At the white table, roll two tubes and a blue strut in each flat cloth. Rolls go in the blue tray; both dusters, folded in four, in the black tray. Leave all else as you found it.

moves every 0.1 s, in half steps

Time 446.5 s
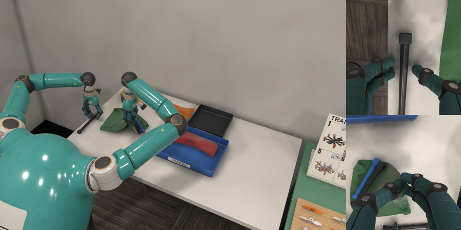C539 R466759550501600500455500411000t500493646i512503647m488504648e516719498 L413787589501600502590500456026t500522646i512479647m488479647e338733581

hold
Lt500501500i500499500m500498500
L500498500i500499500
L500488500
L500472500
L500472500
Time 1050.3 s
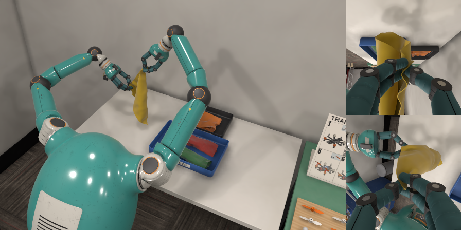C539 R482702577448584516583554487000t500496645i512501647m488500646e537690508 L460743596572562469544493590000t500508646i512499645m488495648e357730577

R495502488516478486500 L473478492513496514500
R497504489516478486500 L471476492513496514500
R498506487517476484500 L471478494513496514500
R498508487517474484500 L471480494513496514500
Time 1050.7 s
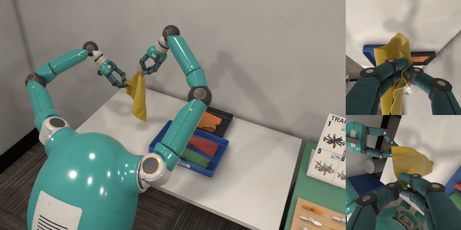C539 R482703575455587518589545507000t500496644i512501647m488499646e538689506 L454738594566572478542489590000t500507646i512500645m488495648e354724574

R496508486517474484500 L473480492512496516500
R498508487517476484500e508492488 L474480490512496516500
R498510487517476484500 L474480490512494516500
R496510486517476484500 L474478490513494514500
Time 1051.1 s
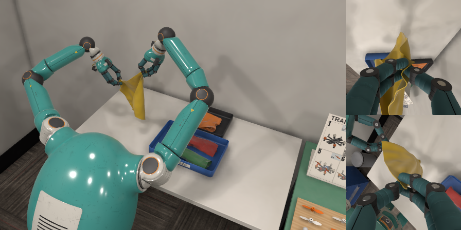C539 R481705572462590522590531529000t500497644i512501647m488499646e539688504 L448734593558580487540485590000t500507646i512500645m488495648e352719572

R496512486517476484500 L476480489513496514500
R495512488519474485500m500482489 L479480488512496516500
R497514489516476486500 L479482488512496516500
R498516487516476486500 L481482486513496514500
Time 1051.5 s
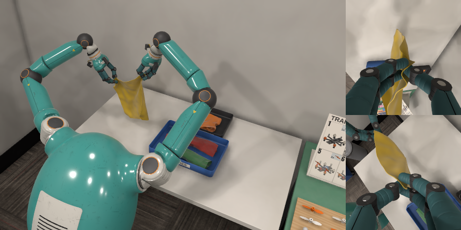C539 R480708569468591527586516548000t500497644i512501647m488499646e542688502 L443730591549587497539481590000t500507646i512500645m488495648e352716571

R498516487516476486500 L483482487513496514500
R497516489516478486500 L485484487511496513500
R497518489515480485500 L487486486511496513500
R497518489515480485500 L487488486511496513500i500516491
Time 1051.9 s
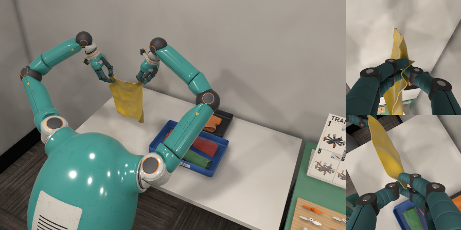C539 R480712567473590533578500563000t500497644i512501647m488499646e545690500 L439726588540591507538477589000t500507646i512500645m488495648e353712571

R497516489514480487500 L490488485511498513500
R497516489513480489500e512500487 L491490487509498511500
R499518489512482489500 L493490488509496511500
R498518491512484489500 L493490488507496510500e507484498
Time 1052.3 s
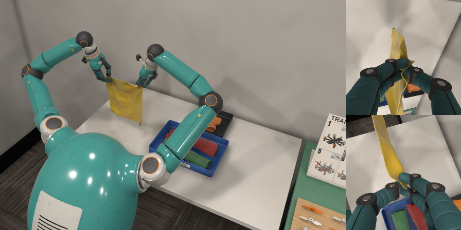C539 R479715564476589538568487572000t500497644i512501647m488499646e547690498 L437724585532594515538473588000t500507646i512500645m488495648e355710571

R498516493511484491500 L493492488508498509500
R498514491509486492500 L495494488506498508500
R498512493509488492500 L496496491506498508500
R498512493508490494500 L498496491506498508500
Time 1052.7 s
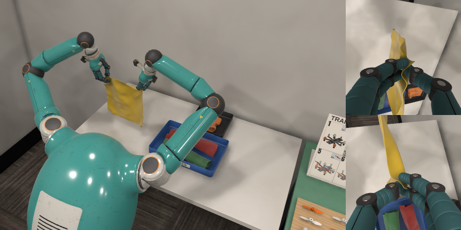C539 R479718563478588542560478577000t500497644i512501647m488499646e549691497 L436723583527594519539471588000t500507646i512500645m488495648e357707571

R499510496506492493500 L498496493505498505500
R501508496504492495500 L500498494503498503500
R499506498503494497500
L499500498501500502500
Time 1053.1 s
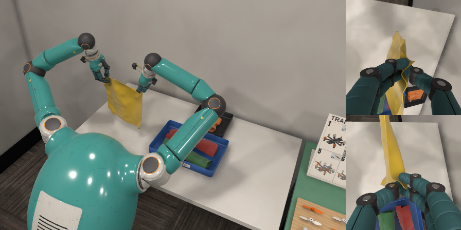C539 R479720562479587544554472580000t500497644i512501647m488499646e550692496 L435722582523595523538470587000t500507646i512500645m488495648e358706571

R500502500
hold
R500500500
hold
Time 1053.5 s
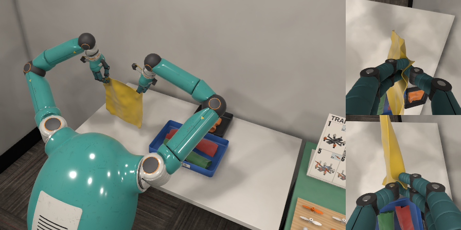C539 R479721562479587545554472580000t500497644i512501647m488499646e551692496 L435722582522595523539470587000t500507646i512500645m488495648e358706571

hold
hold
hold
hold
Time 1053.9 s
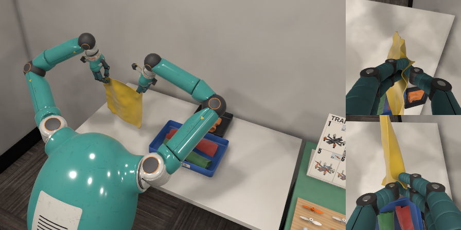C539 R479721562479587545554472580000t500497644i512501647m488499646e551692496 L435722582522595523539470587000t500507646i512500645m488495648e358706571

hold
hold
hold
hold
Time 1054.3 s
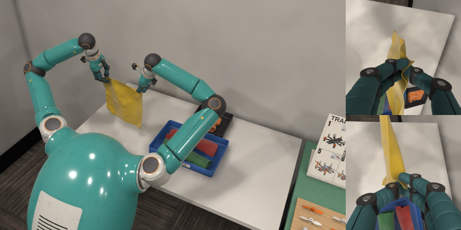C539 R479721562479587545554472580000t500497644i512501647m488499646e550692496 L435722582522595523539470587000t500507646i512500645m488495648e358706571

hold
hold
hold
hold
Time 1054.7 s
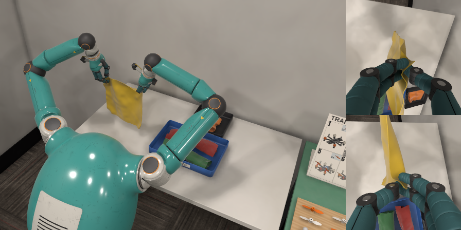C539 R479721562479587545554472580000t500497644i512501647m488499646e551692496 L435722582522595523539470587000t500507646i512500645m488495648e358706571

hold
hold
hold
hold
Lt500473483
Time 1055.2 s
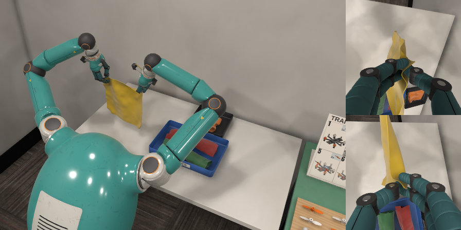C539 R479721562479587545554472580000t500497644i512501647m488499646e551692496 L435722582522595523539470587000t500507646i512500645m488495648e358706571

hold
hold
hold
hold
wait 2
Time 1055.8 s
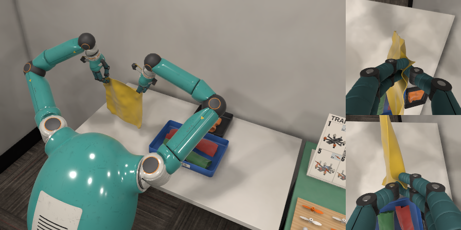C539 R479721562479587545554472580000t500497644i512501647m488499646e551692496 L435722582522595523539470587000t500507646i512500645m488495648e358706571

hold
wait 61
R500506500 L500506500
R500514500502498501500 L499512502
R502518501 L499516504
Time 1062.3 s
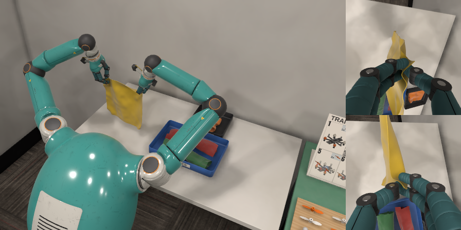C539 R479722562478586545553472580000t500497644i512501647m488499646e551693496 L435724582522595523539469587000t500507646i512500645m488495648e358707571

R504518501 L499518504
R503518503501500502500 L499518504
R503520503 L501518504
R503520503 L501520504
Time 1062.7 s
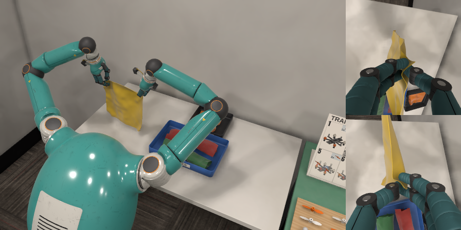C539 R480726563477586546554472580000t500497644i512501647m488499646e553695496 L435728583522595523539470587000t500507646i512500645m488495648e356708571

R505520505501498502500 L500520506
R504520507 L502520509
R506520510 L505520512
R505522512 L506520514
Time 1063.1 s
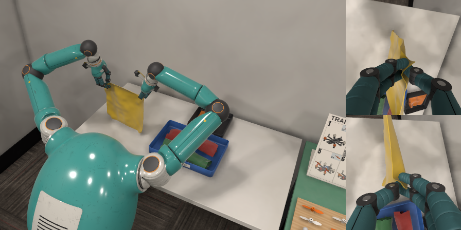C539 R481731565476585546553472580000t500497644i512501647m488499646e554698496 L436732585522595523539470587000t500507646i512500645m488495648e355710571

R506520514 L508518517
R509520519 L510518517
R510520522e501506504 L509518519
R509520519 L510520522
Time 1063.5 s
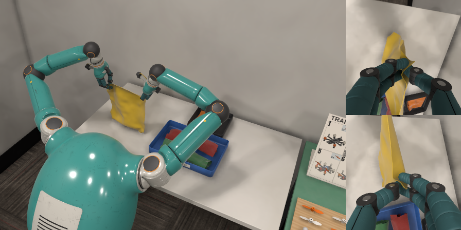C539 R482735568476585546553472580000t500497644i512501647m488499646e555700498 L437736588522595523539470587000t500507646i512500645m488495648e356712572

R509518519 L511520520
R511520520 L509520519
R510520522 L509518521
R510518522 L510518522
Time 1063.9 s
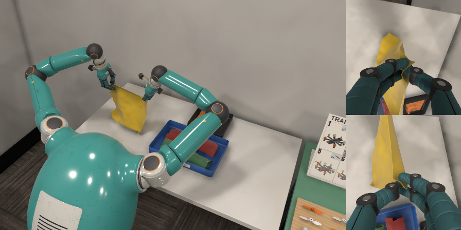C539 R484739573476585546553472580000t500497644i512501647m488499646e555702499 L440741593522595523539470587000t500507646i512500645m488495648e357714573

R510518522 L510518522
R512520522 L510518522
R510520522 L510520522
R510520522 L510520524
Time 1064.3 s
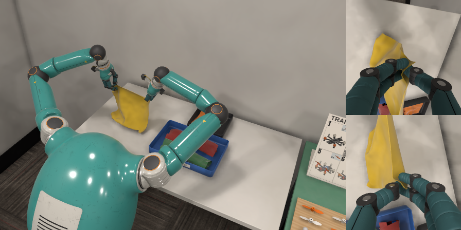C539 R487743577476585546553472580000t500497644i512501647m488499646e555705501 L442744597522595523539470587000t500507646i512500645m488495648e359716575

R510520522 L510518524
R510520522 L510518522
R510520522 L511520520
R510520522 L510520522
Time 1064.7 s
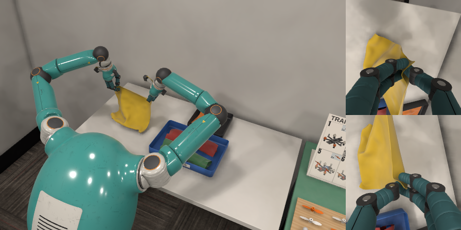C539 R489747582476585546553472580000t500497644i512501647m488499646e555708503 L444748602522595523539470587000t500507646i512500645m488495648e361718576

R510518522 L510520522
R509520519 L509520521
R509520519 L509520519
R511520520e496502505 L509518519
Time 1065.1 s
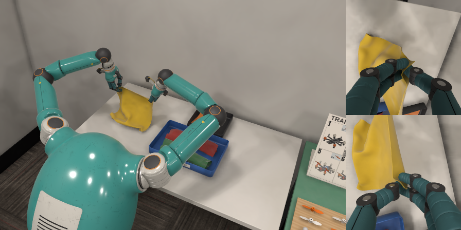C539 R491751586476585546553472580000t500497644i512501647m488499646e555711505 L446753607522595523539470587000t500507646i512500645m488495648e363720578

R511520520e496506507 L509518519
R510516517e498512508 L509518519
R508518517e498512508 L510518517
R508518517 L508518517
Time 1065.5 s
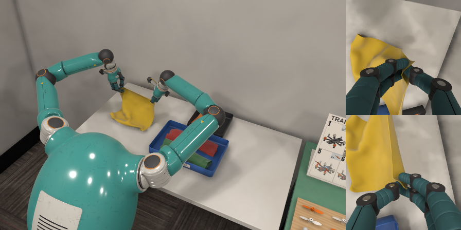C539 R493756591476585546553472580000t500497644i512501647m488499646e554713506 L449757611522595523539470587000t500507646i512500645m488495648e365722579

R508518517 L506518516
R508516515 L506516514
R506516514 L508514515
R507516512 L508514515
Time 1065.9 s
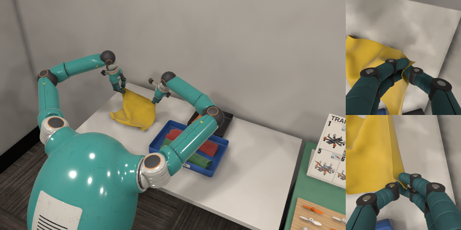C539 R495759594476585546553472580000t500497644i512501647m488499646e554715507 L450761614522595523539470587000t500507646i512500645m488495648e367723580

R507514512 L507514512
R505514512 L505514512
R503514511 L503512511
R506512510 L504512509
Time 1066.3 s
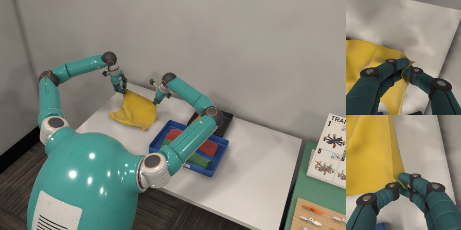C539 R496762597476585546553472580000t500497644i512501647m488499646e553717509 L451763617522595523539470587000t500507646i512500645m488495648e368725580

R506510508 L504510507
R503506505 L503506505
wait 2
L500500500
hold
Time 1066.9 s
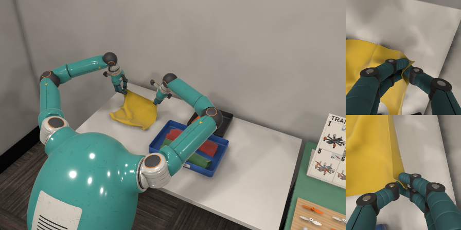C539 R496763598476585546553472580000t500497644i512501647m488499646e553718509 L452765618522595523539470587000t500507646i512500645m488495648e369726581

hold
R502492499 L502494499
R505486497 L505486497
R508482494 L505482495
R510482493 L506480493
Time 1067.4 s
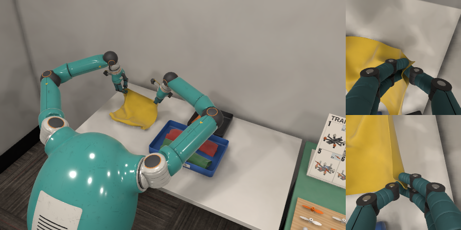C539 R497761597476585546553472580000t500497644i512501647m488499646e553717508 L452762617522595523539469587000t500507646i512500645m488495648e370725581

R510478493e504494495 L506478493e504484499
R508476494498500499500e503484490 L506476493
R506474493 L504472495
R504472493501502498500 L502472494
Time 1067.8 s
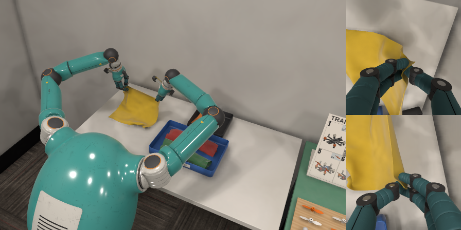C539 R499756595476586546554472580000t500497644i512501647m488499646e554714507 L454757616522595523539469587000t500507646i512500645m488495648e371722581

R502472492 L500472494
R500470494500500500500 L500472494
R498470493 L498470493
R496472493 L496472491
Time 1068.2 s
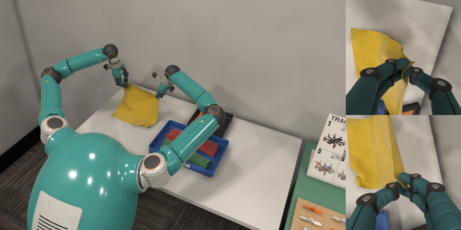C539 R499750594477586546554472579000t500497644i512501647m488499646e554712506 L454752615523595523539469587000t500507646i512500645m488495648e372719580

R494472490 L494472490
R494472490 L494472490
R496474491 L494474490
R496476493 L496476493
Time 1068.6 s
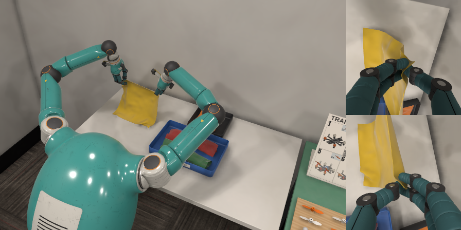C539 R498744592477586546554472579000t500497644i512501647m488499646e553709505 L452745612522595523539469587000t500507646i512500645m488495648e372717580

R496476493 L496478493
R496478493 L496478493
R497482495 L497482495
R499486496 L499486498
